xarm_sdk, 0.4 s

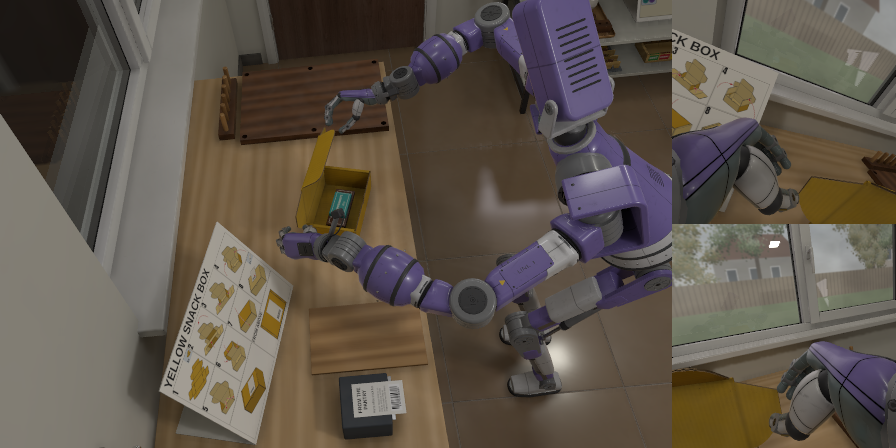R 639 -293 180, 54 54 -64, 83 -48 30, 27, tips 15 26 124, 21 68 125, 4 68 125, -13 69 121. L 733 64 173, 14 -80 -58, -98 -20 4, 27, tips 15 -26 125, 21 -68 125, 4 -68 125, -13 -68 122. Base. Camera 537 999 1429, 6 -60 -80, -100 -1 -7
right.set_servo_cartesian([638.8, -292.6, 180.2, 155.2, -44.9, 78.0])
right.set_gripper_position(237)
right.move_thumb(15.0, 25.9, 123.9)
right.move_index(21.1, 67.9, 125.3)
right.move_middle(3.9, 67.6, 125.5)
right.move_ring(-12.9, 68.8, 121.5)
left.set_servo_cartesian([732.7, 64.1, 173.3, 176.2, -54.2, -75.4])
left.set_gripper_position(239)
left.move_thumb(14.9, -26.0, 124.6)
left.move_index(21.0, -67.9, 125.3)
left.move_middle(3.7, -67.9, 125.2)
left.move_ring(-12.5, -68.2, 121.6)
base.move(0.0, 0.0, 0.0)

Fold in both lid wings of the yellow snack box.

right.set_servo_cartesian([666.4, -314.2, 174.9, 172.4, -52.8, 69.0])
right.set_gripper_position(231)
right.move_thumb(15.0, 25.5, 123.9)
right.move_index(21.0, 67.7, 125.3)
right.move_middle(3.2, 66.8, 124.7)
right.move_ring(-12.9, 68.6, 121.4)
left.set_servo_cartesian([732.8, 64.1, 173.1, 176.1, -54.2, -75.3])
left.set_gripper_position(235)
left.move_index(21.0, -67.3, 125.5)
left.move_middle(3.7, -67.3, 125.2)
base.move(0.0, -0.1, 0.0)
